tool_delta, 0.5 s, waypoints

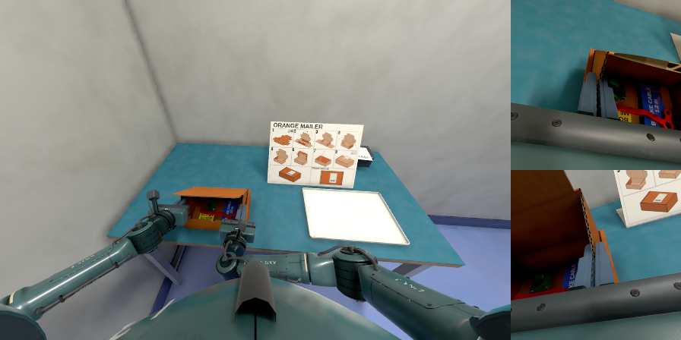R -47 523 372, 10 12 99, 99 5 -11, 2. L -264 506 391, 6 45 89, 100 -1 -6, 2. Base. Head 0 42. Camera 629, 0 67 74, 100 0 0

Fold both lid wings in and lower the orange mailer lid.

R499497499501500498498 L496503500498499501522 B500500500 E501500
